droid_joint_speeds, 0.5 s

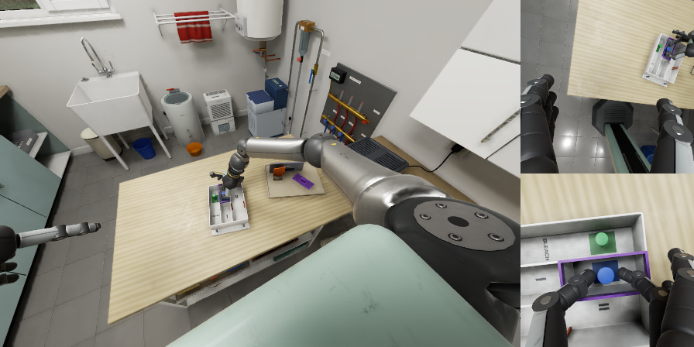R joints 65 27 -90 63 -49 0 138, 642 -113 50, 17 37 -91, 95 -32 4, 27, tips 0 -24 145, 23 81 144, 0 21 147, -23 81 144. L joints -51 107 81 144 -84 11 -106, 417 275 424, 37 -12 -92, -1 -99 12, 126, tips 0 76 145, 23 -74 147, 0 -74 147, -23 -74 147. Torso joints 921. Base. Head -28 50. Camera 124 -35 783, 56 -31 -77, -47 -88 0

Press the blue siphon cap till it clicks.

[0.06, 0.03, -0.05, 0.06, 0.00, 0.02, 0.06, 0.75, 0.000, 0.005, 0.000, 0.000, 0.020, -0.016, 0.000, -0.002, 0.000, 0.000, 0.020, -0.016, 0.00, 0.00, 0.00, 0.00, 0.00, 0.00, 0.00, 0.00, 0.000, 0.000, 0.000, 0.000, 0.000, 0.000, 0.000, 0.000, 0.000, 0.000, 0.000, 0.000, 0.000, 0.000, 0.000, 0.000, 0.00, 0.00]
